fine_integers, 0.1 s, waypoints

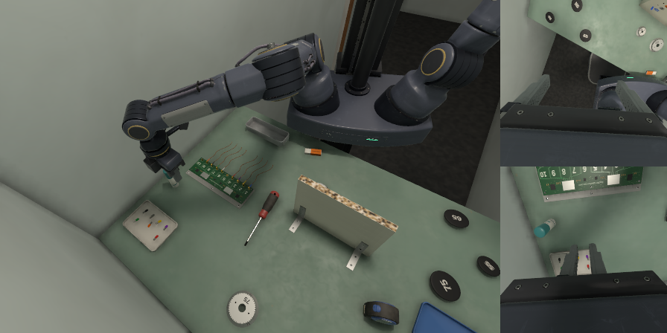R 474 -508 171, 0 1 -100, 41 91 0, 18. L 313 331 469, 0 0 -100, 0 -100 0, 110. Base. Camera 799 -151 770, -54 -20 -82, -24 97 -8
47445,-50798,17092,-6498,-30696,-82,1790,31319,33114,46854,-31406,5,61,11000,0,0,0

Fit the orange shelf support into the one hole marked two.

47386,-50749,17135,-6512,-30714,-74,1790,31201,33067,46863,-31417,1,11,11000,3086,-1168,-1
